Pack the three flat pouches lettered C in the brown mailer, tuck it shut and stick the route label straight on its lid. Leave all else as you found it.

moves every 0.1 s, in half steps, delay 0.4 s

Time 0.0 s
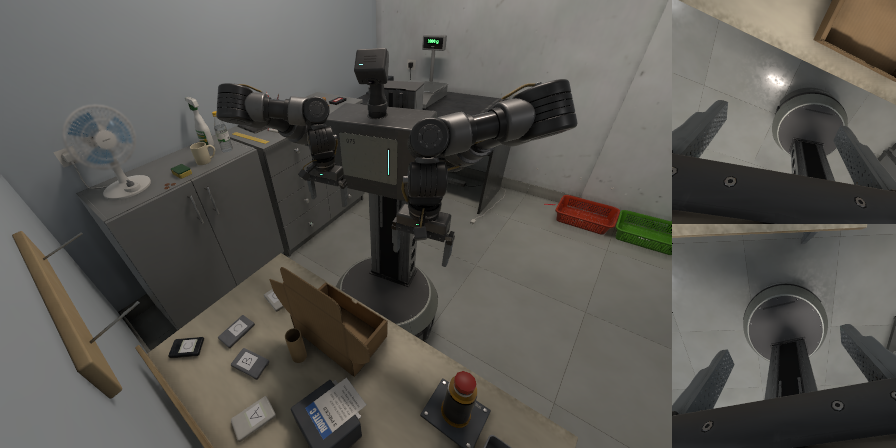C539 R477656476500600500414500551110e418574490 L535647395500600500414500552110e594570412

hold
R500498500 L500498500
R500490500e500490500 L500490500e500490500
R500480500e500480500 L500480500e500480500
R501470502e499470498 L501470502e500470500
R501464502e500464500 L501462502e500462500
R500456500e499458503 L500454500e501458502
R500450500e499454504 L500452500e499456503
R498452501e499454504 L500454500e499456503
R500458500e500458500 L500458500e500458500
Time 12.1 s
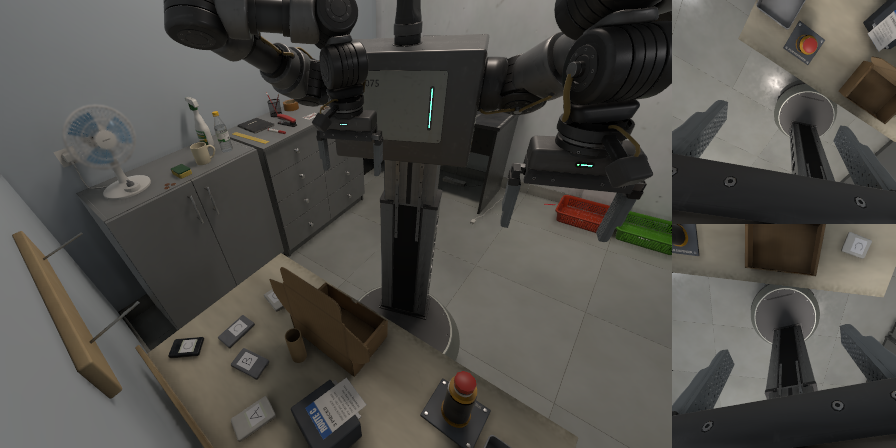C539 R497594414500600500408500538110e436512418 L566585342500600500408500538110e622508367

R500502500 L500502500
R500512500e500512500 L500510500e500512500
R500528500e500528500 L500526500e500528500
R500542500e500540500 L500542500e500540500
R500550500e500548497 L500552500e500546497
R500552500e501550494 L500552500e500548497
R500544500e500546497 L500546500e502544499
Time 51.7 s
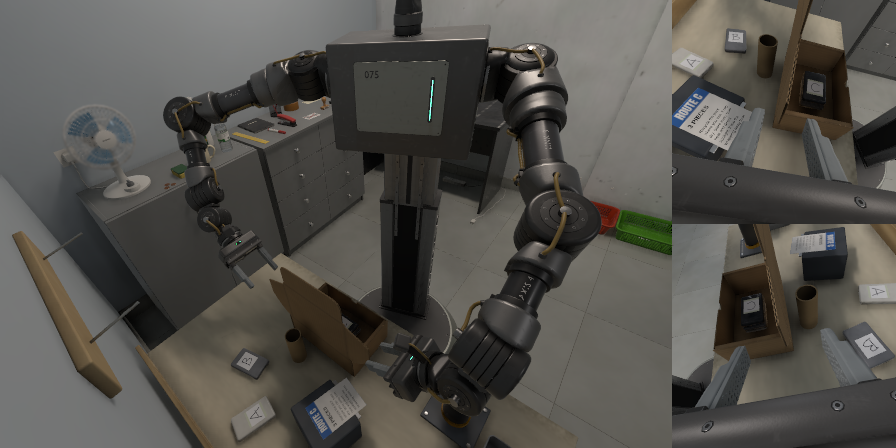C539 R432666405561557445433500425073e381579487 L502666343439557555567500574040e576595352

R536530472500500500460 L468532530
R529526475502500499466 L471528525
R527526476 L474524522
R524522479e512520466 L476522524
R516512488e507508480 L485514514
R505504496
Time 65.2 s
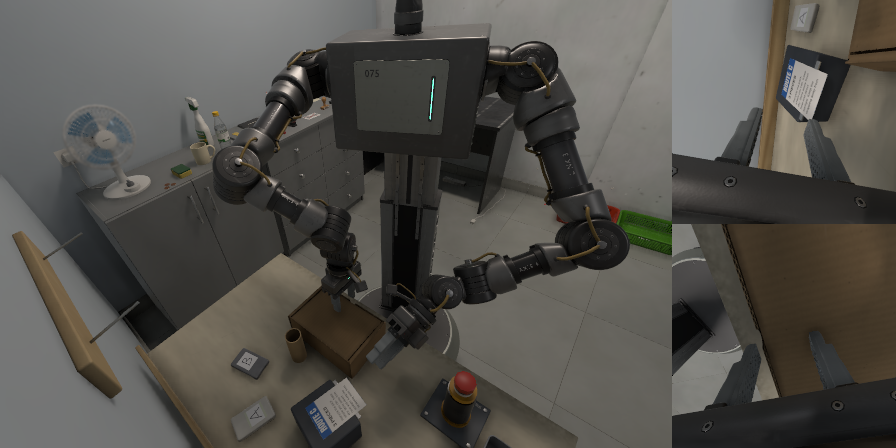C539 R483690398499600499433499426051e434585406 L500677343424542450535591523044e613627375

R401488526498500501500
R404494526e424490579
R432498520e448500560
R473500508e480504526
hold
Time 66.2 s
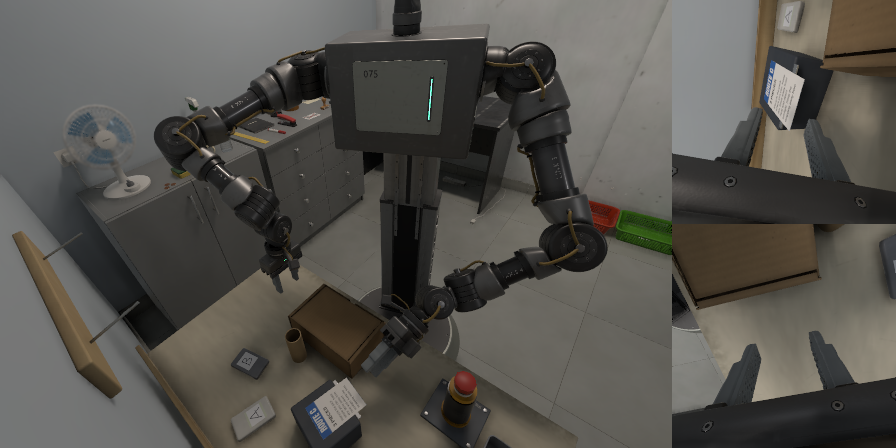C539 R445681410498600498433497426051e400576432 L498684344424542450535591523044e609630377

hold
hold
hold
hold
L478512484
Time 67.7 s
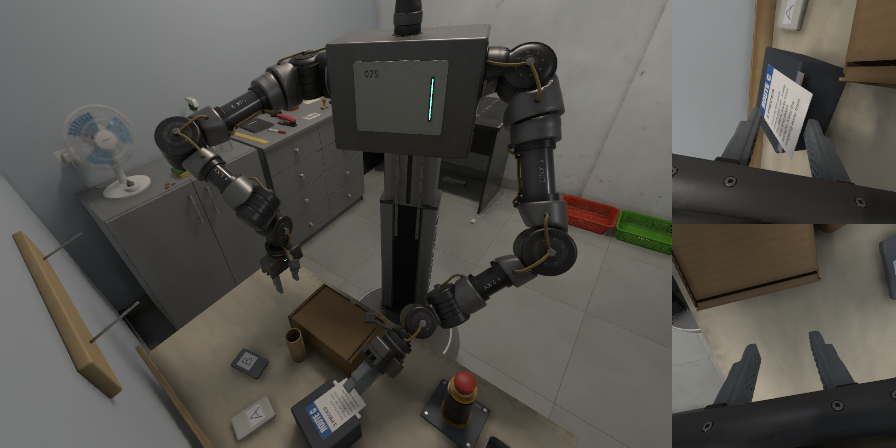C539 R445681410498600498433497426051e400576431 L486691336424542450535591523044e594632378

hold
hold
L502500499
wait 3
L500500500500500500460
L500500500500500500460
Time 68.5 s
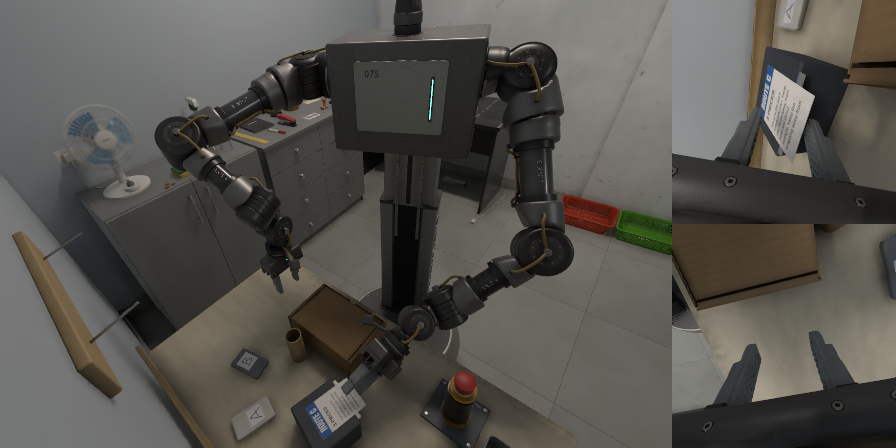C539 R445681410498600498433497426051e400576432 L485691335424542450535591523044e593632378

L500500500500500500460
L500498500500500500470
hold
L500500500
L500500500
L501498502
L502498503
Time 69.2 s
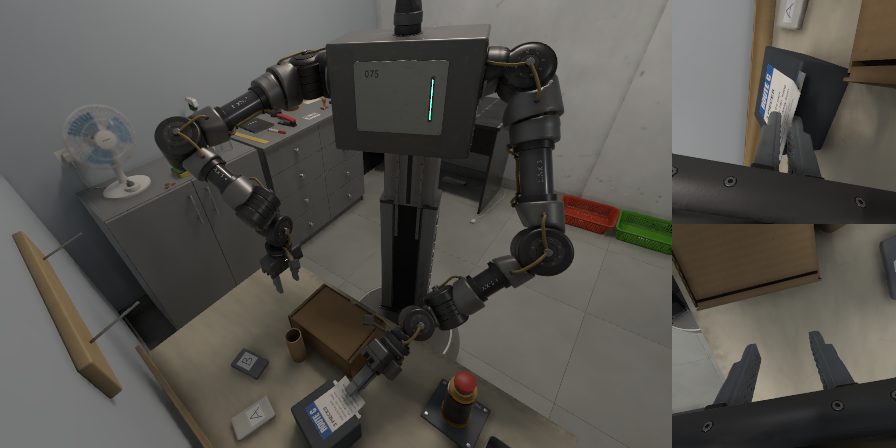C539 R445681410498600498433497426051e400576432 L485691335424542450535591523002e594632378

hold
L505500504
hold
hold
L500500500
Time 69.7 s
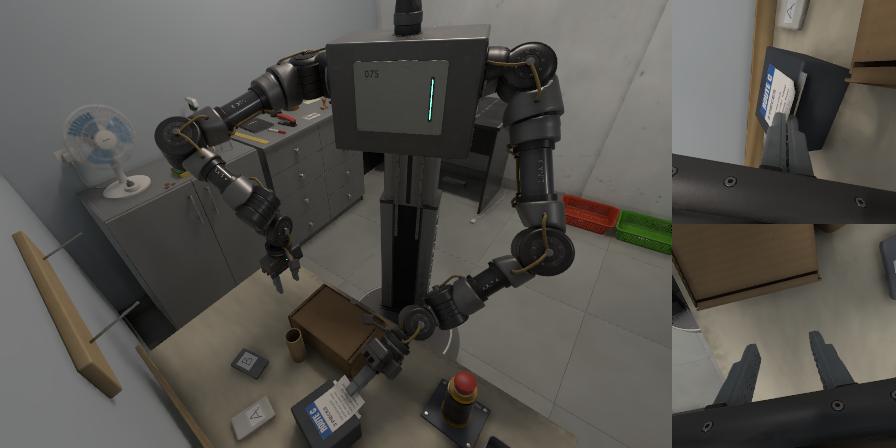C539 R445681410498600498433497426051e400576432 L485691335424542450535591523000e594632378

hold
hold
L500476500
L500452500
L501438502
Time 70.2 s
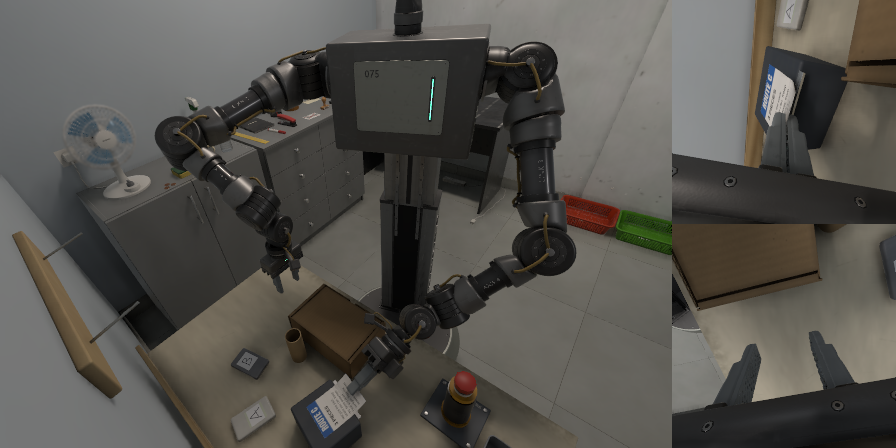C539 R445681410498600498433497426051e400576432 L486691336424542450535591523000e594632378

L500428503e522472473
L500420503e521468471
L497414512500498500500e519474475
L490432546500492500500e502498496
L483456576498488501500
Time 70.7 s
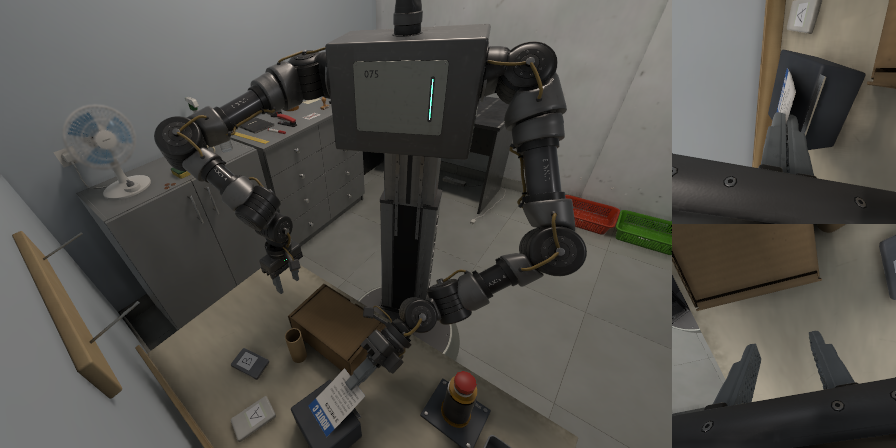C539 R445681410498600498433497426051e400576432 L486682336424542450535591523000e598629375

L478482603498486501500
L475500612500484500500
L475508615500482500500
L477512614500482500500
L482514615500482500500
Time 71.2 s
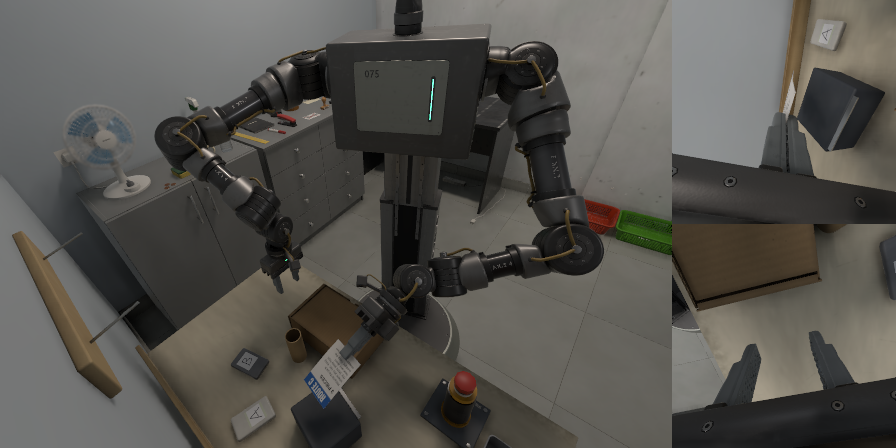C539 R445681410498600498433497426051e400576432 L484664345427542446534591525000e600627372

L489516610497484500500e433554632
L509526597497488500500e479554643
L529534574e522544627
L526524543e524524577
hold
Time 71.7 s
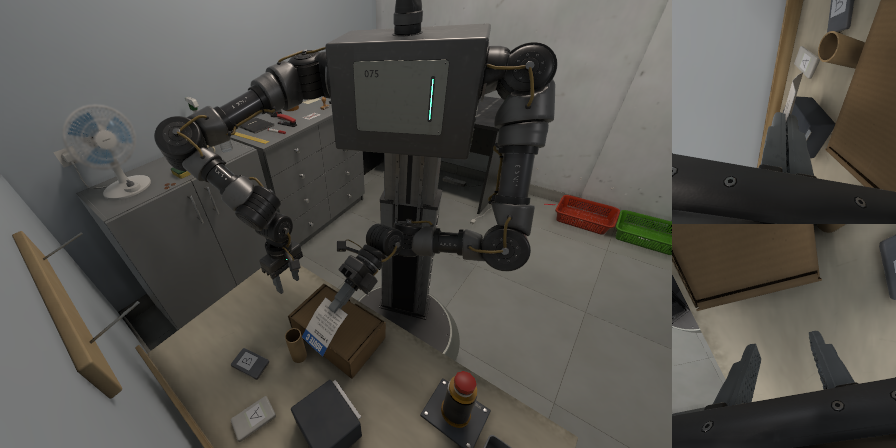C539 R445681410498600498433497426051e400576432 L478665375436543437530590531000e581642395

hold
L498502497500498500500
hold
hold
hold
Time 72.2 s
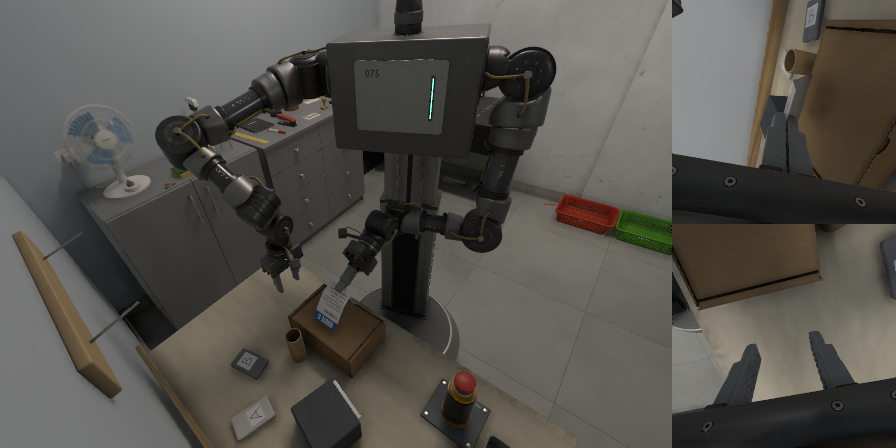C539 R445681410498600498433497426051e400576432 L482671392439542433529591531000e581651419

hold
hold
hold
L502500499
hold
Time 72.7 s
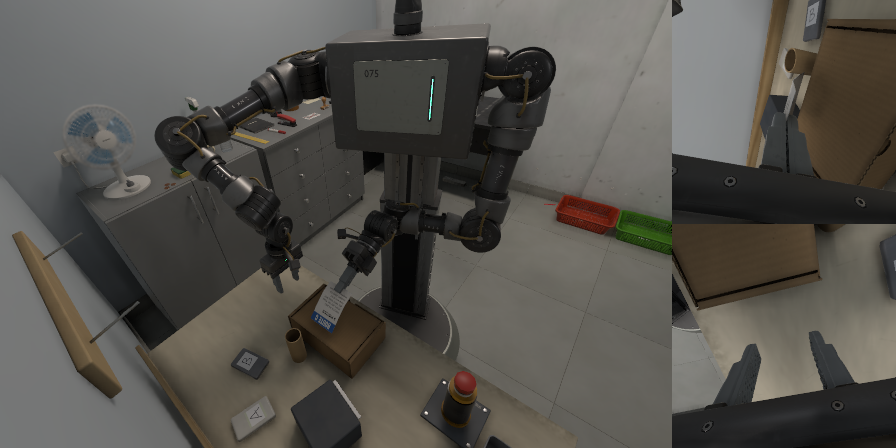C539 R445681410498600498433497426051e400576432 L482671392440542432528591531000e581651420

hold
L500500500
R500500500500500500477 L500512500
L500530500e515504516
L501542502500502500500e518506524
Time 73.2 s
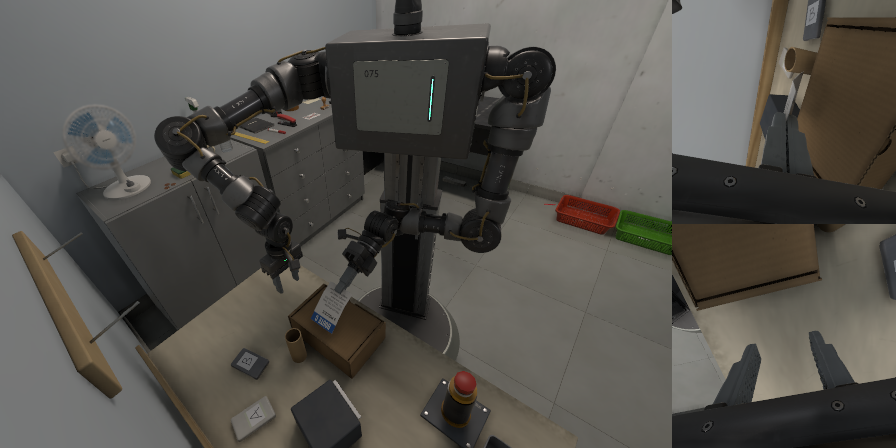C539 R445681410498600498433497426051e400576432 L482671391440542432528591531000e581651420

L504540505
R521500481 L505532504
R557504449 L506528505
R583506424 L506526505
R594506415 L508524504
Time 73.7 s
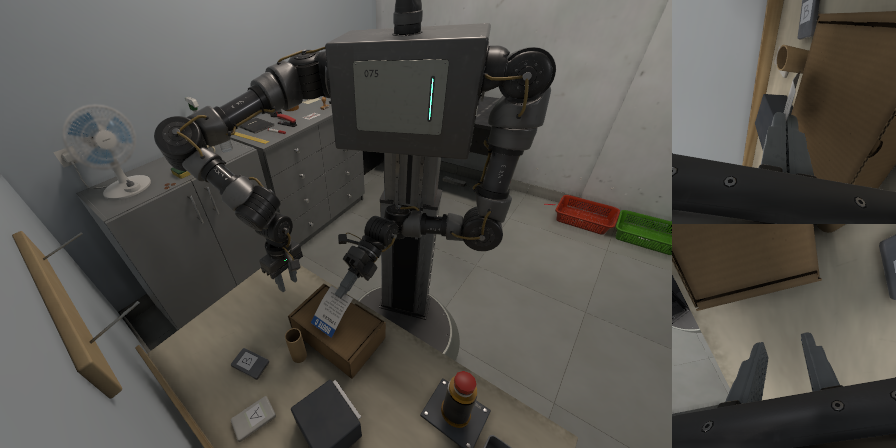C539 R445681410498600498433497426028e400576432 L482678391439542432528591531000e584652423

R593508418e594512425 L506524505
R587512426e594512435 L505522506
R568524440e579520455 L505522509
R537544466 L506524508
R510548487 L504520505
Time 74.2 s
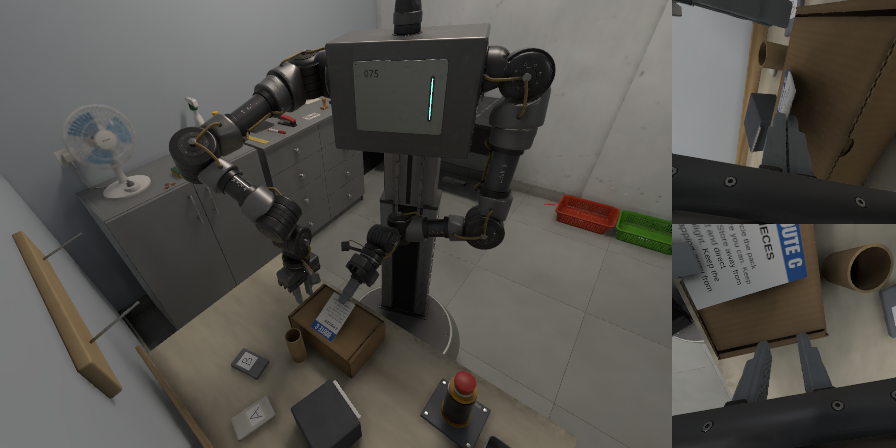C539 R460682396498600498433497426028e414579417 L483684392439542433528591531000e585652424

R502536499
R498520501
R498508501
hold
hold
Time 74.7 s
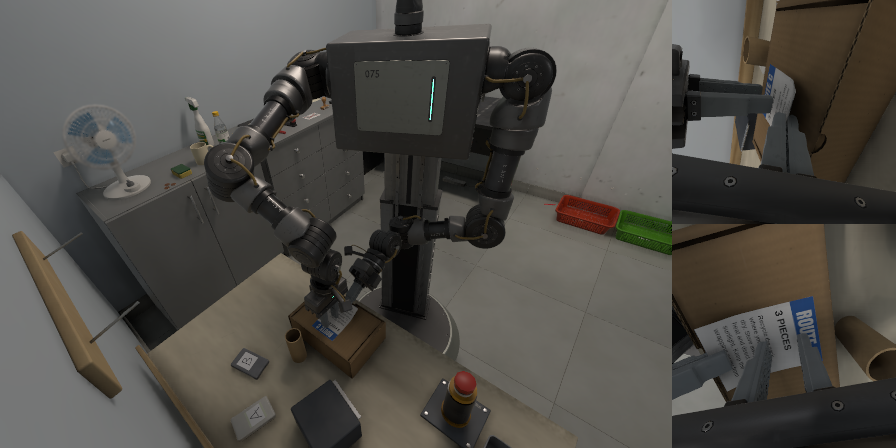C539 R475691383498600498433497426028e432586408 L485690394439542433528591531000e586653426

L500494500500500500514
L500490500
L500488500
L504492505
L513494513
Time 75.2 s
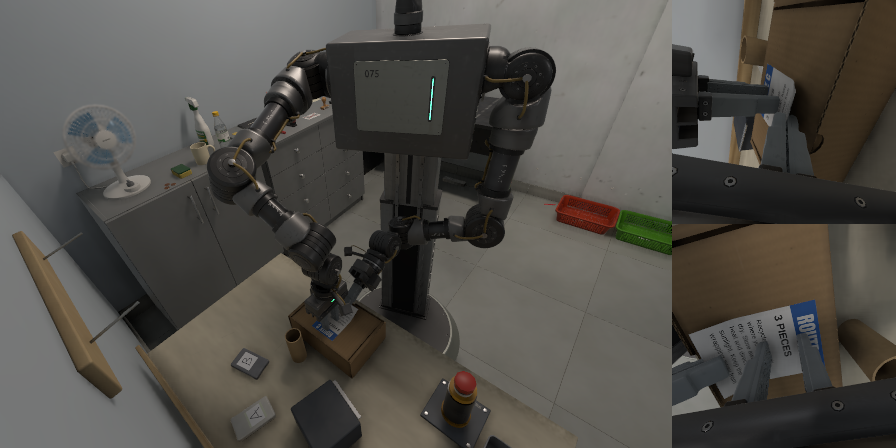C539 R475693383498600498433498426028e432587408 L485691394439542433529591531000e586653426

R497500500 L523498523
R500490503 L526498523
R505478506 L526496518
R522480526 L533486500
R539492544 L539478485e536496478
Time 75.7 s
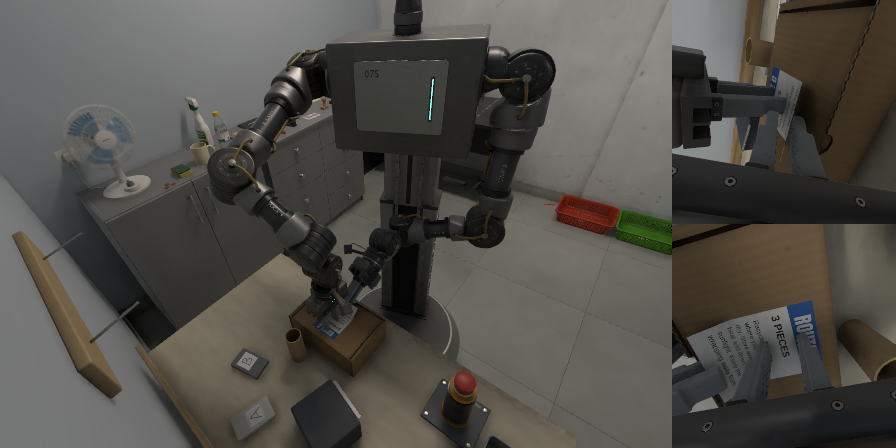C539 R475693383498600498433497426027e432588408 L485689395439542433529591531014e587653426

R534508534 L527484486
R518518517
R504520505
R498516501
hold
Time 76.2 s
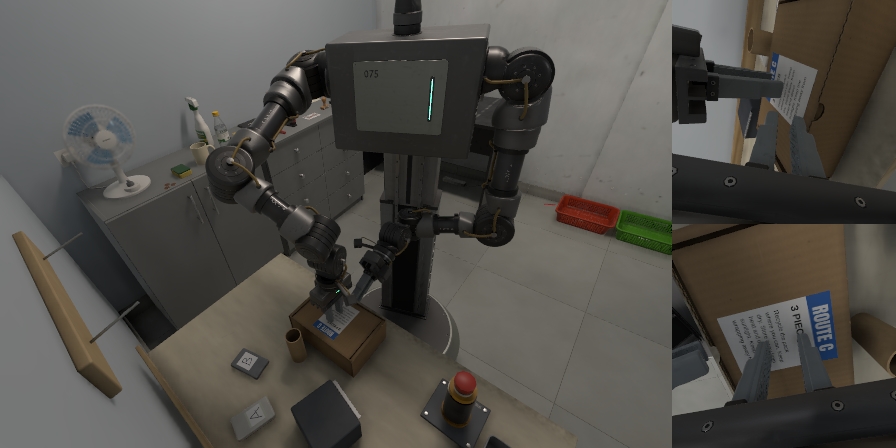C539 R479690389498600498433497426028e432587408 L494686397439543433529590531014e594653426

R501500502 L502500499
R501484502
R498468501
R497472500
hold
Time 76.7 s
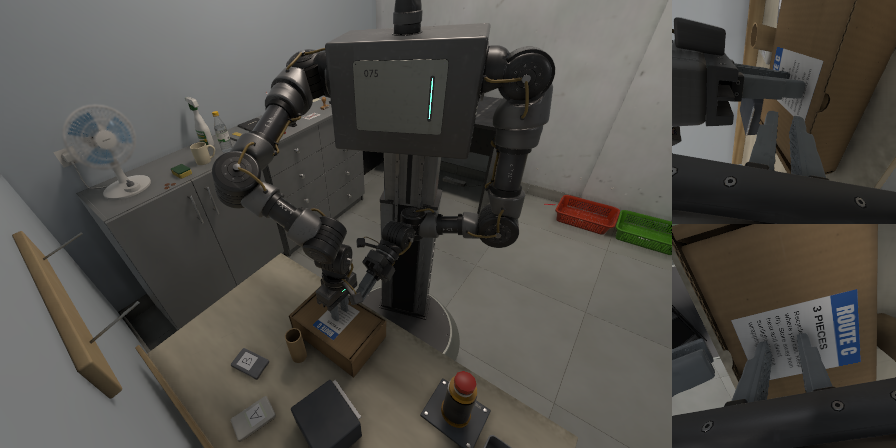C539 R481694391498600498433497426028e434590408 L495685396439542433529591531014e595653425

hold
hold
hold
hold
L498500501
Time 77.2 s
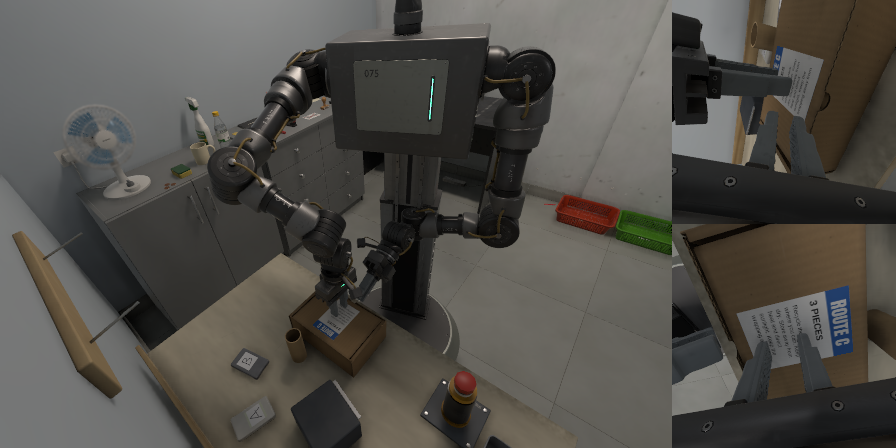C539 R481689391498600498433497426028e433587407 L495685396439542433529591531014e595653425

R502498499e508494494
hold
L501500502
hold
hold
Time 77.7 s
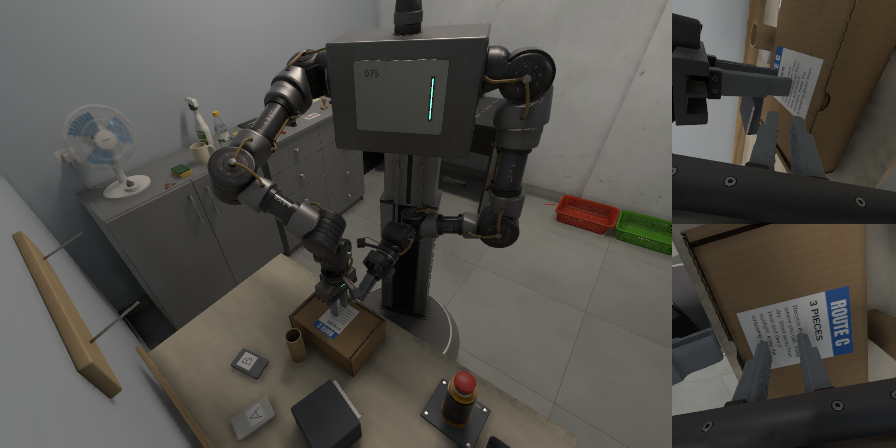C539 R481689391498600498433497426028e433587407 L495685396439542433529591531014e595653425

R493466508500500500540 L505470494500500500540
R485432514500500500540 L515442486500500500540e520500510
R471428525500500500540 L530444474500500500540e535498503
R456440541500500500528 L545458463498500501540e545494480
R449450549 L552470453e552490460
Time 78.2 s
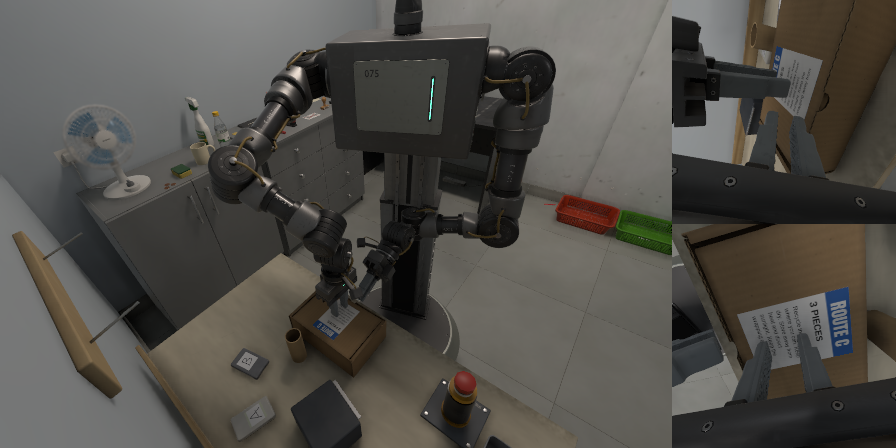C539 R481688391498600498433497426028e433586407 L495685396439543433529591531014e595653425

R450456543 L549478452e551488458
R468472527 L531486468e532490476
Le510496493
hold
hold
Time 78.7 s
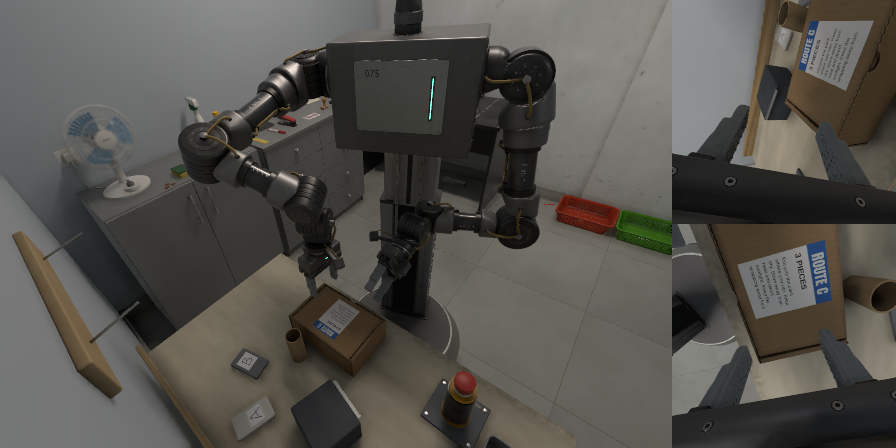C539 R471671400498600497433497426070e421574411 L505672387439542433528591531069e605652422

hold
hold
hold
hold
hold
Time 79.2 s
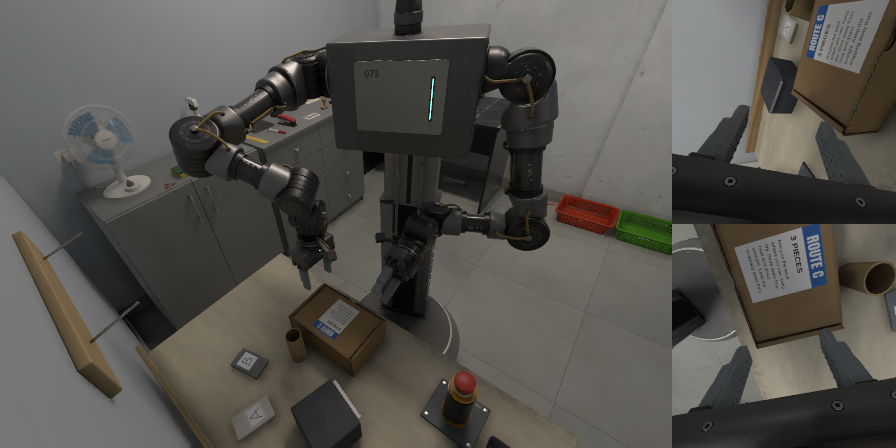C539 R469669402498600497433497426070e417571414 L508671385439542432528591531069e609650418

hold
hold
hold
hold
hold
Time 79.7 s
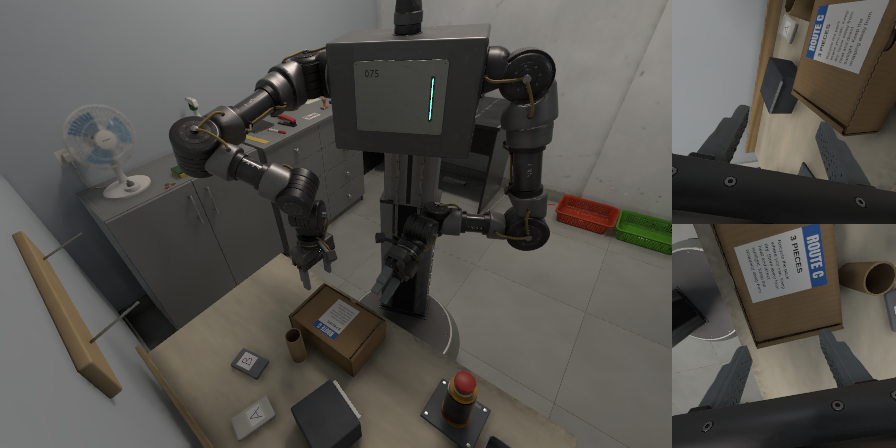C539 R469669402498600498433497426070e417571413 L508671385439542432528591531069e609650418

hold
hold
hold
hold
hold
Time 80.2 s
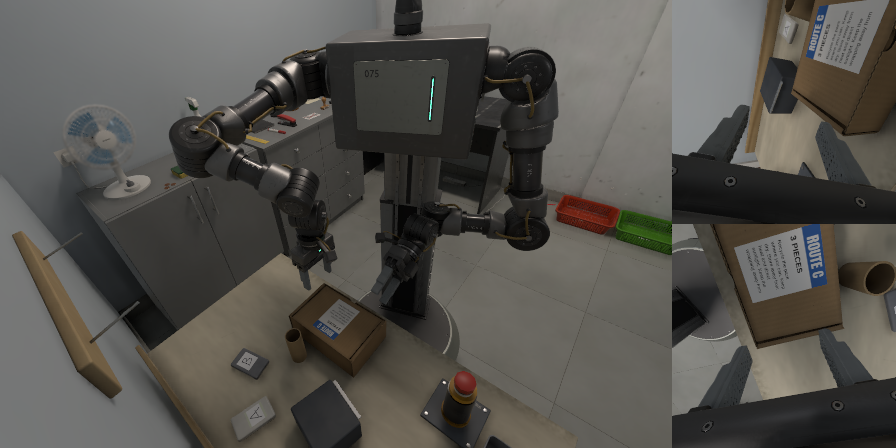C539 R469669402498600498433497426070e417571413 L508671385439542432528591531069e609650418

done
